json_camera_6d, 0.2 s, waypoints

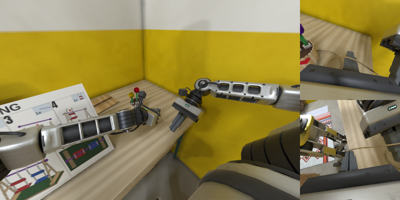R 95 117 415, -59 81 2, -61 -46 64, 1. L 39 55 507, 59 -5 81, 76 37 -53, 0. Base. Camera 1217, 0 -81 -59
{"right": {"position": [0.095, 0.117, 0.415], "rotation": [-0.528, -0.359, -0.770, -0.614, -0.465, 0.638], "gripper": 0.001}, "left": {"position": [0.039, 0.055, 0.507], "rotation": [0.274, -0.926, -0.261, 0.762, 0.375, -0.529], "gripper": 0.000}, "base": [0.000, 0.000, 0.000]}

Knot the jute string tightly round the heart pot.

{"right": {"position": [0.090, 0.121, 0.418], "rotation": [-0.528, -0.359, -0.770, -0.614, -0.465, 0.638], "gripper": 0.000}, "left": {"position": [0.040, 0.055, 0.507], "rotation": [0.274, -0.925, -0.265, 0.762, 0.377, -0.527], "gripper": 0.000}, "base": [0.000, 0.000, 0.000]}
